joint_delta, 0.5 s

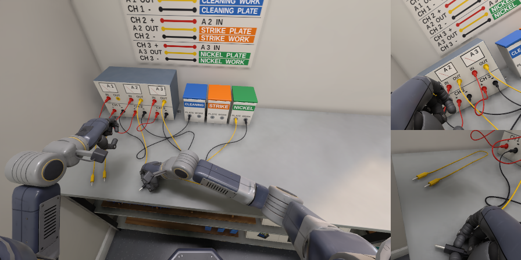R joints 6 40 -71 89 43 -55 37, 374 190 3, -32 37 -87, 76 65 0, 0, tips 17 35 106, 19 56 108, 7 44 64, -10 41 58, -21 40 52. L joints 81 29 -60 129 40 -71 8, 472 271 180, 47 -15 -87, -88 0 -48, 10, tips 18 -29 107, 18 -65 108, 6 -44 74, -10 -40 66, -21 -39 60. Torso joints 498. Base. Head 0 46. Camera 113 1 581, 70 0 -72, 0 -100 0

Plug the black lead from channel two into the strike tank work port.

R528533540564465402608500t501503499i501497499m500500502r499501501l500500501 L501498499500500501498499t500500500m500500500r500500500l500500500 B500500500 E500500
